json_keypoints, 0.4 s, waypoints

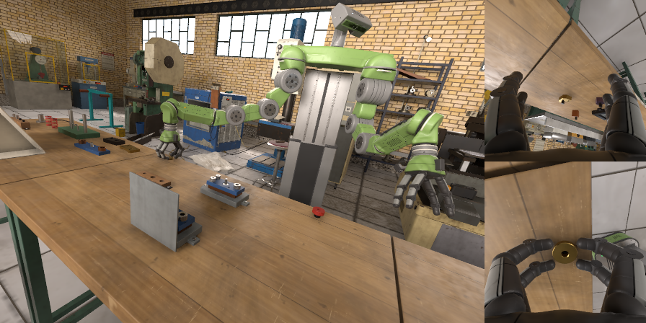R 334 -693 1, 0 0 -100, -92 38 0, 31, tips 18 -24 131, 18 24 131, -18 24 131, -18 -24 131. L 589 290 130, 46 9 -88, -41 90 -13, 126, tips 18 75 147, 18 -75 147, -18 -74 147, -18 74 146. Base. Camera 1269 -90 375, -93 -22 -30, -27 95 13
{"right": {"points": [334.6, -693.4, 121.2, 357.7, -703.2, 1.1, 310.3, -683.5, 1.3], "thumb": [18.3, -23.6, 130.6], "index": [18.4, 23.7, 130.9], "middle": [-18.4, 23.9, 130.8], "ring": [-18.4, -23.8, 130.7]}, "left": {"points": [533.6, 279.2, 236.4, 558.9, 355.5, 121.2, 619.2, 223.7, 139.8], "thumb": [18.4, 74.6, 147.0], "index": [18.4, -74.5, 146.9], "middle": [-18.4, -73.5, 146.8], "ring": [-18.4, 74.2, 146.5]}, "base": [0.0, 0.0, 0.000]}

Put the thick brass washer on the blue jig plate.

{"right": {"points": [334.9, -694.6, 119.7, 352.7, -702.2, -0.4, 316.1, -687.0, -0.2], "thumb": [18.3, -20.0, 130.6], "index": [18.4, 15.7, 130.8], "middle": [-18.4, 16.0, 130.8], "ring": [-18.4, -15.8, 130.6]}, "left": {"points": [533.5, 279.2, 236.4, 558.9, 355.3, 121.1, 619.2, 223.6, 140.0], "thumb": [18.4, 74.5, 147.1], "index": [18.4, -74.4, 147.0], "middle": [-18.4, -72.6, 146.9]}, "base": [0.0, -0.2, 0.000]}
